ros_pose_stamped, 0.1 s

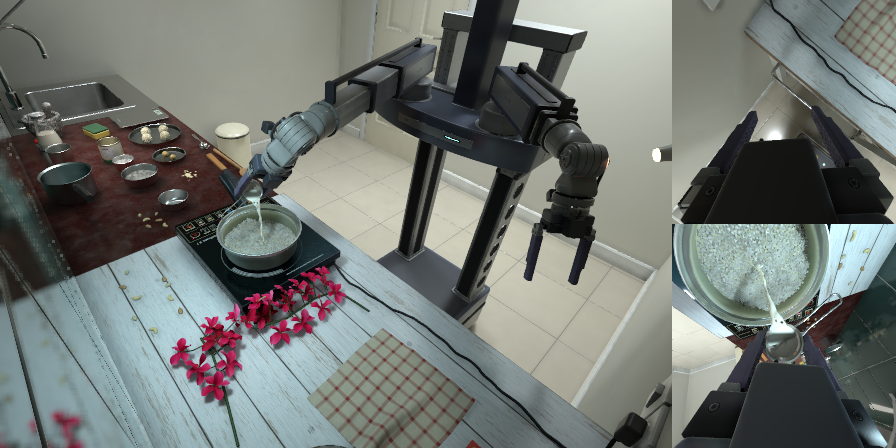R 749 -77 1038, 14 -60 -79, 92 -22 33, 52. L 406 516 999, 24 23 -94, 69 -72 0, 80. Camera 1112 606 1527, -55 -57 -61, -75 66 4
right_pose: {position: {x: 0.7488, y: -0.0770, z: 1.0375}, orientation: {x: 0.771, y: 0.545, z: -0.123, w: 0.304}}
right_gripper: {position: 0.0521}
left_pose: {position: {x: 0.4059, y: 0.5160, z: 0.9994}, orientation: {x: -0.914, y: -0.369, z: -0.154, w: 0.062}}
left_gripper: {position: 0.0800}

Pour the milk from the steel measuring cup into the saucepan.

right_pose: {position: {x: 0.7486, y: -0.0734, z: 1.0615}, orientation: {x: 0.738, y: 0.546, z: -0.181, w: 0.352}}
right_gripper: {position: 0.0427}
left_pose: {position: {x: 0.4058, y: 0.5159, z: 0.9995}, orientation: {x: -0.914, y: -0.369, z: -0.155, w: 0.062}}
